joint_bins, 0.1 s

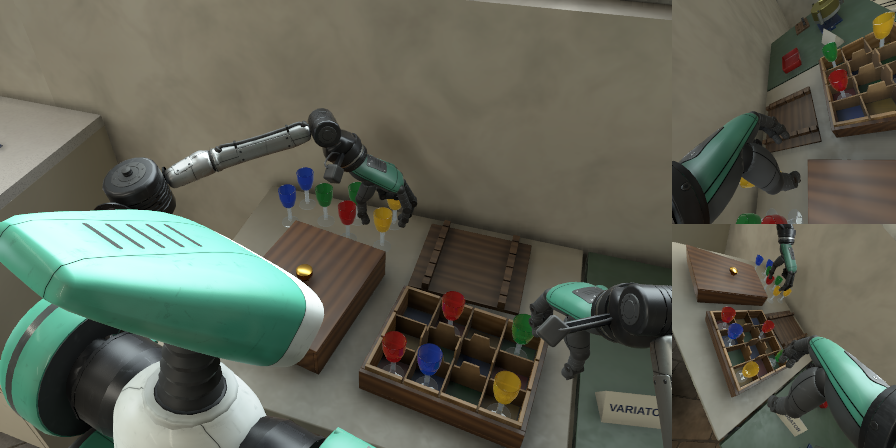R joints 130 93 -81 118 114 -84 -12, 433 -323 244, 0 0 -100, 73 68 0, 53, tips 15 13 124, 24 80 125, 7 81 125, -10 41 66, -21 39 59. L joints 112 33 -86 77 105 -63 -16, 644 46 153, -1 -1 -100, -50 87 -1, 53, tips 15 -13 124, 24 -81 126, 6 -81 126, -10 -40 66, -22 -39 60. Torso joints 151. Base. Camera -97 -338 880, 62 42 -66, 53 -85 -4

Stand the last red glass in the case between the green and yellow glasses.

128 128 128 128 128 128 128 140 128 128 128 128 128 128 128 128 128 128 128 128 128 128 128 127 132 129 123 126 126 126 142 128 128 128 128 128 128 128 128 128 128 128 128 128 128 128 128 128 128 128
